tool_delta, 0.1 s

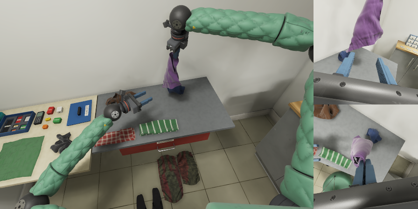R 65 462 728, -5 96 26, 64 -18 75, 2. L -102 638 619, 79 11 60, 60 0 -80, 52. Base. Camera 1645, -6 75 65, 100 7 0

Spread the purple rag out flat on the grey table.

R501498500497497516498 L504500501501498500497 B500500500
